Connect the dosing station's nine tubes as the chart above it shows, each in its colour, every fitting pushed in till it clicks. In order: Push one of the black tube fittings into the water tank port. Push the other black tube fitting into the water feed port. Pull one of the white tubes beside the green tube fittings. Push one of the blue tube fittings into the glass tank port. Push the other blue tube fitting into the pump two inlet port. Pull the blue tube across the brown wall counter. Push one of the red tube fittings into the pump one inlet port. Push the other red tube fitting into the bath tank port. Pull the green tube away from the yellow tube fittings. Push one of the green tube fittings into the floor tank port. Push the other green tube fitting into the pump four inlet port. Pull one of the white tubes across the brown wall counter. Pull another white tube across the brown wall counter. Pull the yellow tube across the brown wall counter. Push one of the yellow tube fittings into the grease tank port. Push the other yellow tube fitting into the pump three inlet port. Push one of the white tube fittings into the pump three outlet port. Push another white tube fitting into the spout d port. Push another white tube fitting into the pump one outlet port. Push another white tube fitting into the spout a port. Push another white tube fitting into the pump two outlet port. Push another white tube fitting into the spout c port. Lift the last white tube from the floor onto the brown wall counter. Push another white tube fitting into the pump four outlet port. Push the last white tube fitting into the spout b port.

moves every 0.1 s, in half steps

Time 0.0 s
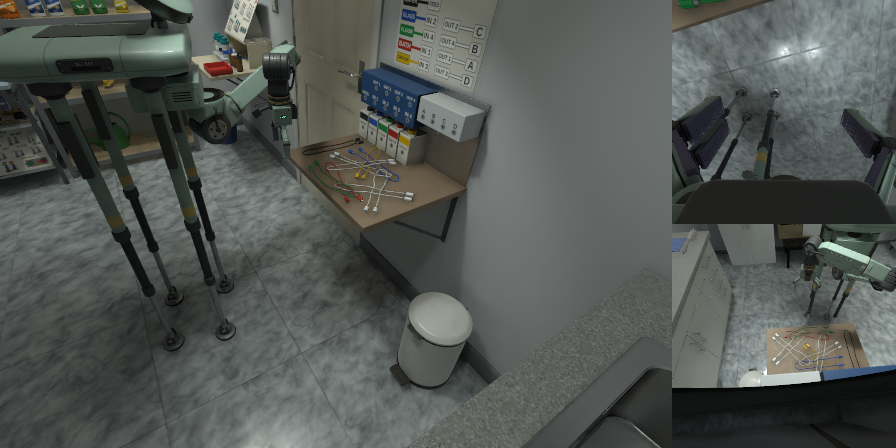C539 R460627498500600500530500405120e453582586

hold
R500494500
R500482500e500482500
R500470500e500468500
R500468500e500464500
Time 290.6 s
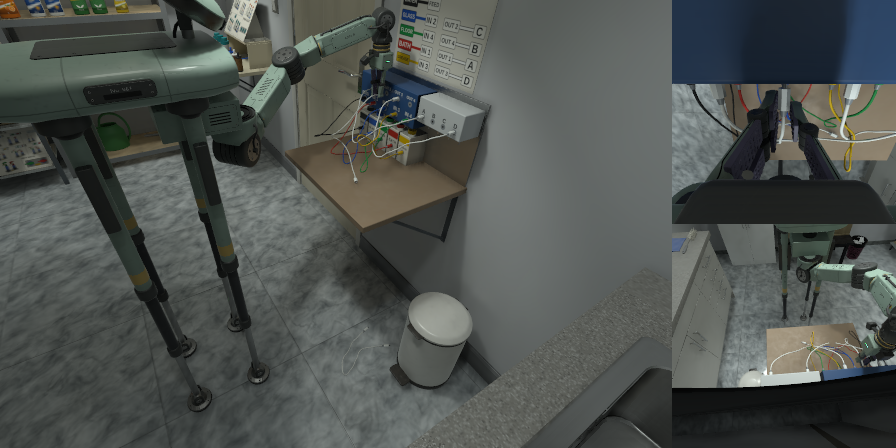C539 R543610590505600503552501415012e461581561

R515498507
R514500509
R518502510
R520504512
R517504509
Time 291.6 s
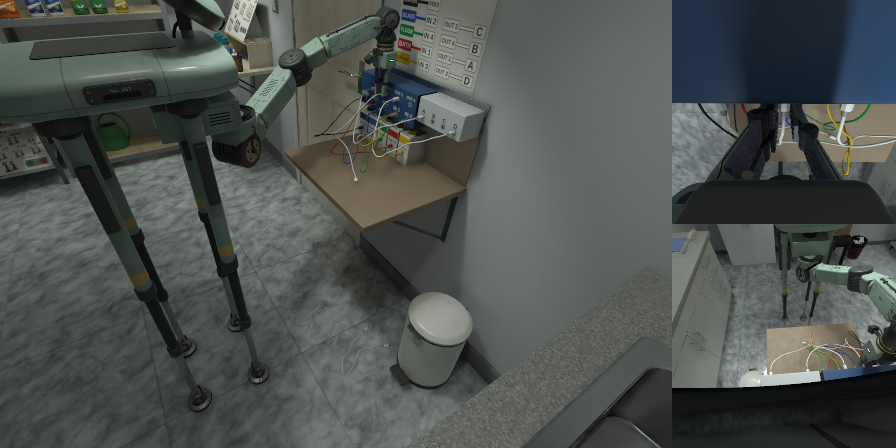C539 R546610592504600504552501415012e466582558

hold
R497502497
hold
hold
R499502499499500501515
R500502500499500501511
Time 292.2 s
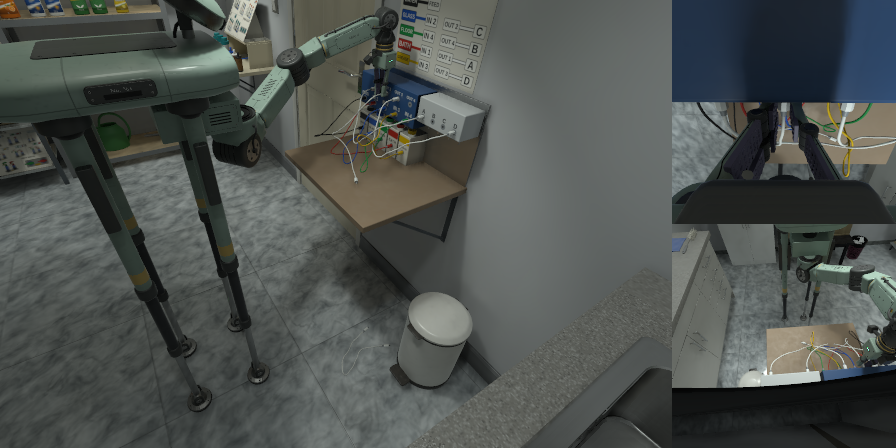C539 R546610592505600504552501415015e464582559

R500500500
hold
hold
hold
hold
R494482497e497486494
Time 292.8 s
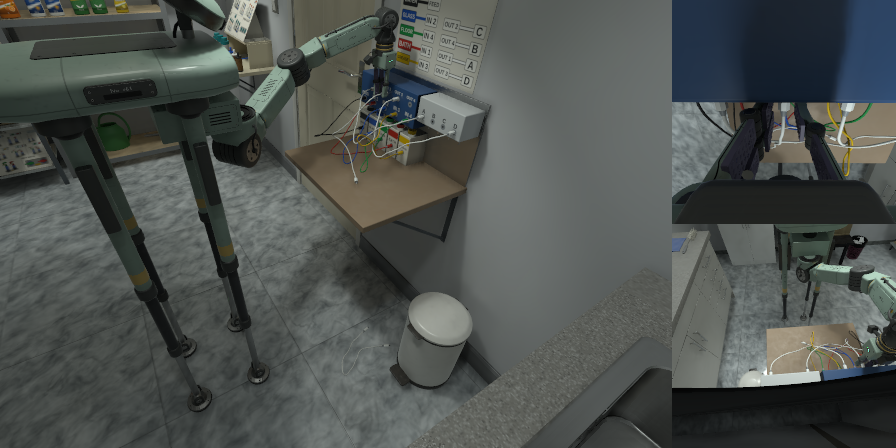C539 R546610592505600504552501415024e465582559

R487466490500502500506e490476493
R478460477503508500500
R469468463503518500500
R458482449504536501500
R453496434504550504500
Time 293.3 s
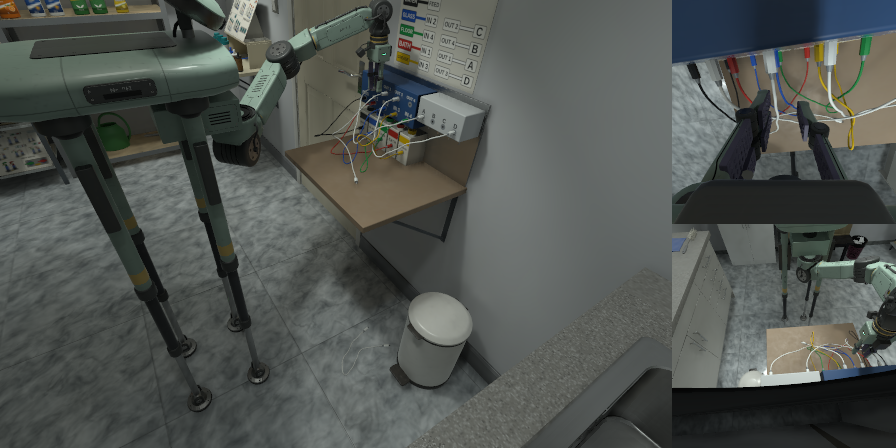C539 R538602583505600506535504407030e456577560

R451506427506558503500e426496519
R453514429506560503500e432500516
R451520430506560503500e435508516
R451526430504560501500e440518519
R453534432506560500500e442526520
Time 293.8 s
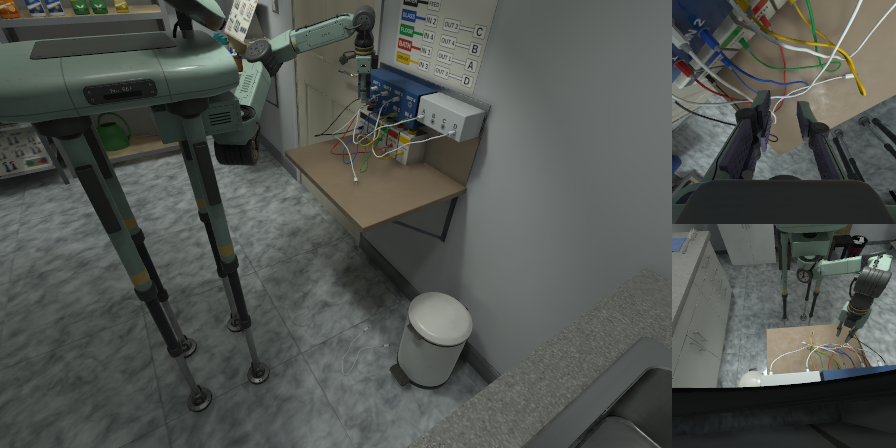C539 R525607564508599509483511402030e438578565

R454538433504560499500e447532521
R457542433504562499500e453540521
R457542436504562499500e457542519
R457544433504562499500e462546518
R460544433503560497500e464550518
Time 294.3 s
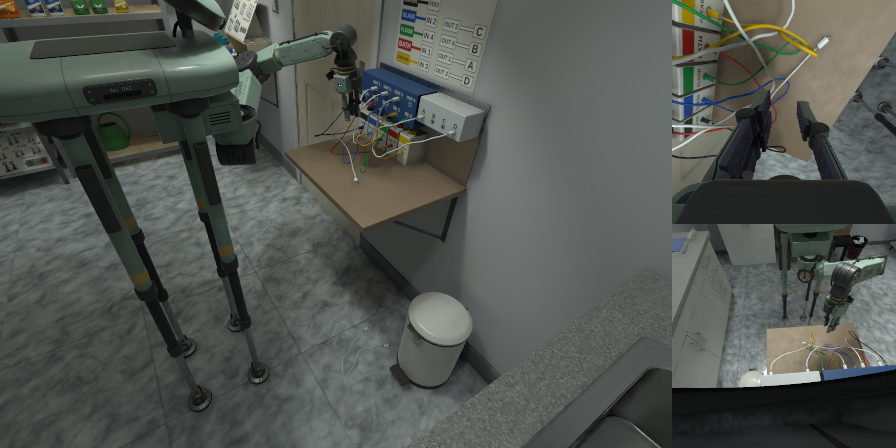C539 R514618547515598509435517426030e425587570

R463544433503560494500e470552515
R465544430503562494500
R470542429501560496500
R477544428501560496500
R485550428500560494500e507558513
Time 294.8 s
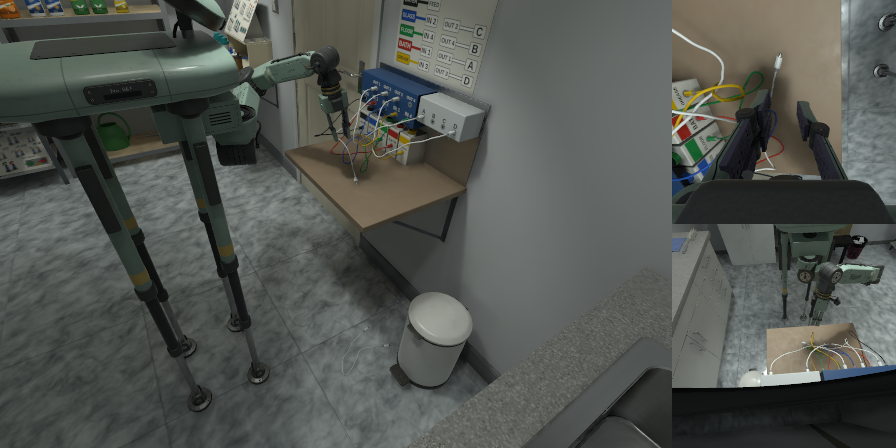C539 R506629529524597502407523470030e421602574

R494558433500556494500e511558511
R508574448499540496500e515558510
R522586465499520499500e524552507
R531590483e525550506
R535588496500502500500e523544503
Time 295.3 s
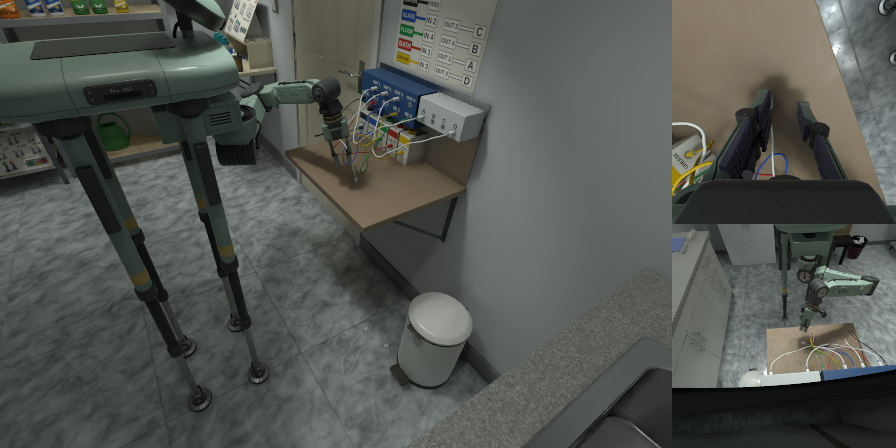C539 R510650519525597495403525494030e426615576

R530568502
R521546505
R511522503
R504508501
hold
hold
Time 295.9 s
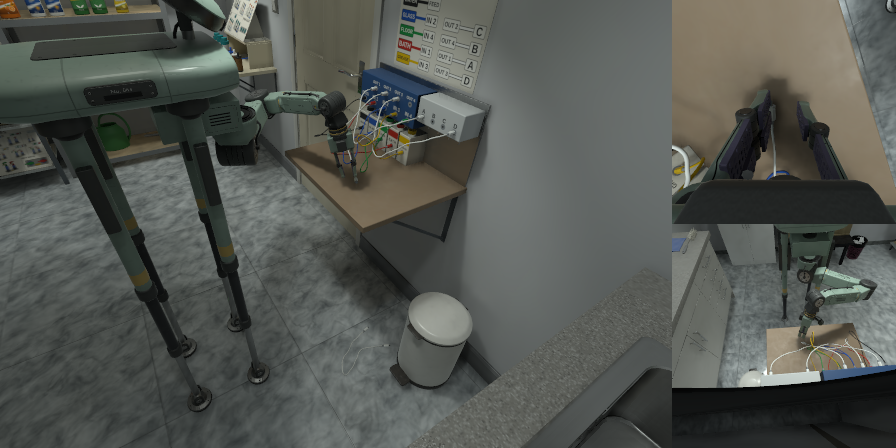C539 R514658520526597495403525494030e429621576

R506504511500500500494
R511508523e492500500
R514510531
R515510533
R515512533
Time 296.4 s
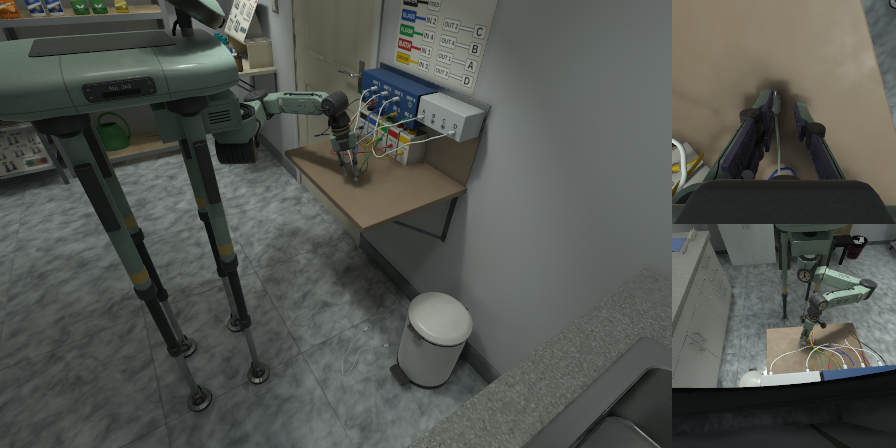C539 R516660525526597495403525494024e427622576

R517514531
R515522524
R515530516
R511534506
R508532500
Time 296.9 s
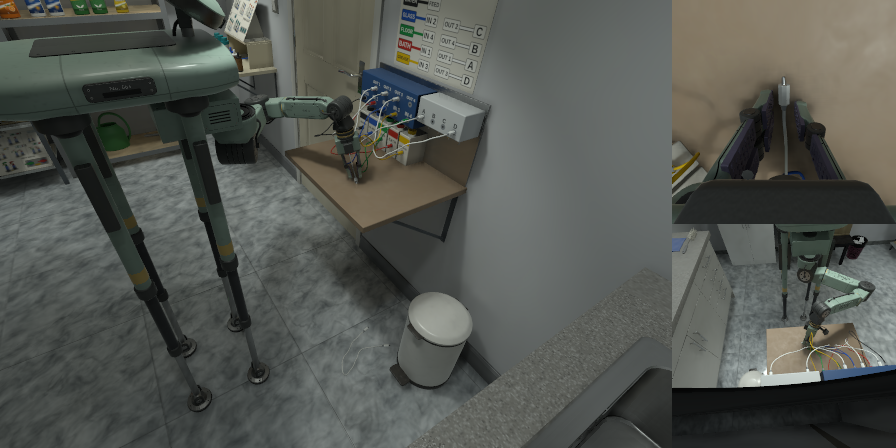C539 R520667530525597495403525494024e427626576

R504518499
hold
hold
R500504500499500499476
hold
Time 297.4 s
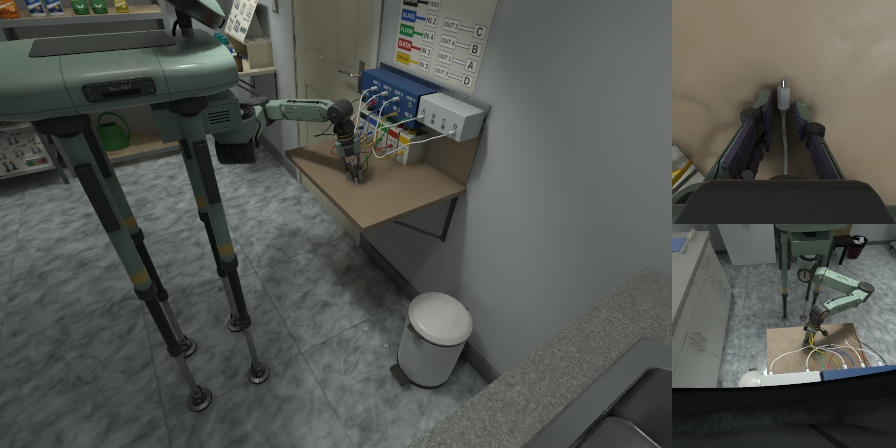C539 R521668530526597495403525494021e427627576

hold
hold
hold
hold
hold
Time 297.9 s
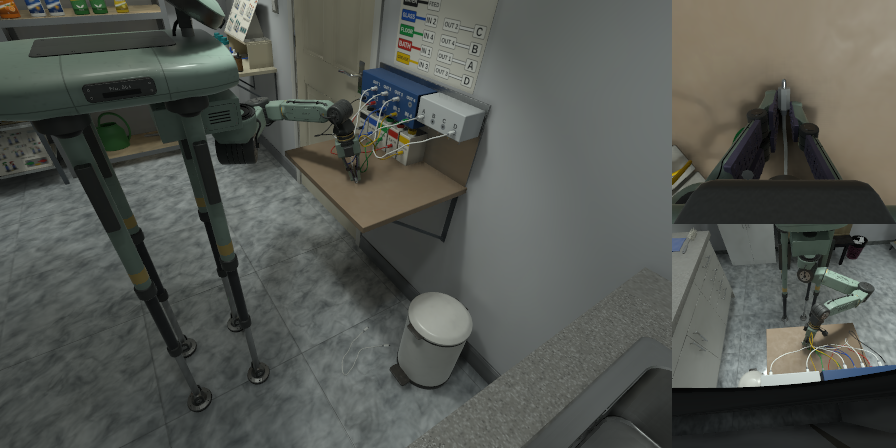C539 R521669530526596495404526494013e427628576

hold
R497488486
R492472469
R485450450e521460502
R484436440501498501500
R489430440500486503500
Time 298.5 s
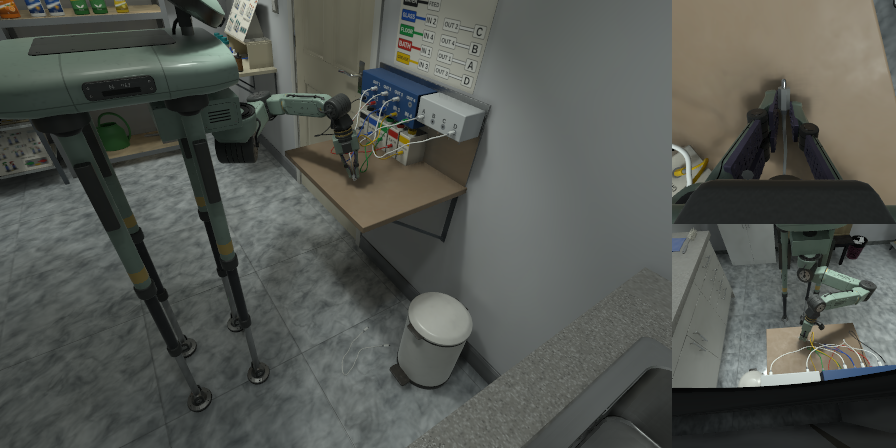C539 R518659521526596496404526493013e431620576

R498432449499470504500
R503432458497456506500
R508434465498450507500e558422485
R516436470497448506500e554418478
R523436478497450506500
